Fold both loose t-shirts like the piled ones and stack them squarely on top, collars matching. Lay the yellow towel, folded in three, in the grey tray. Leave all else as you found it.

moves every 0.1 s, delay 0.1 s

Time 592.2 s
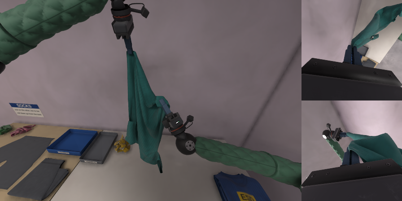C527 R509554356448432552491565576003e656615296 L476506384506588548489548413004e360509333 E506526

R487492504490481500500e503483507
R487491504488480499500e504482506
R488492505486479498500e505480504
R490493505484479497500e507476503
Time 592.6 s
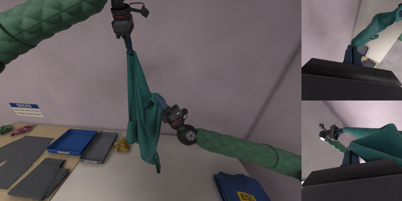C527 R503551358433442546472577557003e658607299 L476506384506588548489548413004e360509332 E506526

R492493504483480496500e510471502
R493495503484484495500e510471502
R495496502485487494500e510469501
R497497502487489494500e507468501
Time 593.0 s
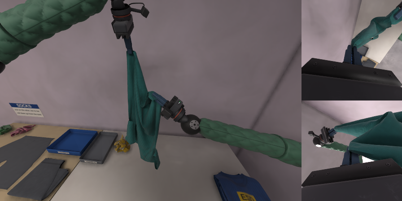C527 R501550360420457542467589531003e663593299 L476506384506588548489548413004e360509332 E506526

R498497501489492494500
R498497500490493494500e506471500
R498498499490494494500e504473500
R498498499491494494500e503475500
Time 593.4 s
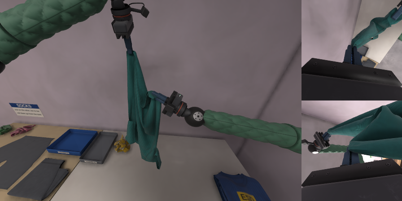C527 R501550361414468539472595516003e666578298 L476506384506588548489548413004e360509332 E506526

R498498499491495494500e503474500
R499498500491495494500e501474500
R499498500490495493500e501474500
R499498499488494492500e501477499
